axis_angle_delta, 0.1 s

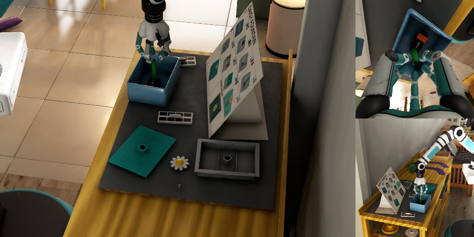R 574 265 149, -2 1 -100, -75 66 2, 34, tips 0 -25 147, 24 -8 147, 14 20 147, -15 21 146, -24 -8 146. Base. Camera 588 -1390 1338, 3 75 -67, 100 -4 0

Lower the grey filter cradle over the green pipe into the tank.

position: 0.0 0.0 1.5; rotation: -0.43 0.90 0.06 0.1; gripper: 3.5; index: 0.0 0.0 0.0; middle: 0.0 0.0 0.0; ring: 0.0 0.0 0.0; little: -0.1 0.0 -0.1
base: 0.0 0.0 0.0
